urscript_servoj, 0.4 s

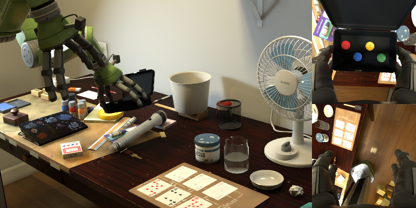R joints 51 1 97 27 87 -157 144, 428 -519 417, 29 9 -95, -43 -87 -22, 126, tips 18 -74 147, 18 74 147, -18 74 147, -18 -74 147. L joints -46 0 31 82 20 -126 -127, 474 -58 191, 41 17 -90, 81 -52 27, 126, tips 18 74 145, 18 -72 147, -18 -74 145, -18 76 144. Torso joints 790. Camera 657 -1583 731, -5 94 -34, 100 3 -6
servoj([0.8982, 0.0100, 1.6869, 0.4749, 1.5134, -2.7460, 2.5120]) # right
rq_move(0) # right
set_thumb([0.018, -0.074, 0.147]) # right
set_index([0.018, 0.074, 0.147]) # right
set_middle([-0.018, 0.074, 0.147]) # right
set_ring([-0.018, -0.074, 0.147]) # right
servoj([-0.7978, 0.0047, 0.5324, 1.4319, 0.3429, -2.1994, -2.2148]) # left
rq_move(0) # left
set_thumb([0.018, 0.074, 0.145]) # left
set_index([0.018, -0.072, 0.147]) # left
set_middle([-0.018, -0.074, 0.145]) # left
set_ring([-0.018, 0.076, 0.144]) # left
set_torso([0.790])

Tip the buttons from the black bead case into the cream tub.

servoj([0.8986, 0.0087, 1.6882, 0.4755, 1.5142, -2.7463, 2.5123]) # right
servoj([-0.5870, -0.0242, 0.5812, 1.5245, 0.3547, -2.1283, -2.2237]) # left
rq_move(22) # left
set_thumb([0.018, 0.060, 0.149]) # left
set_index([0.018, -0.045, 0.152]) # left
set_middle([-0.018, -0.053, 0.151]) # left
set_ring([-0.018, 0.052, 0.151]) # left
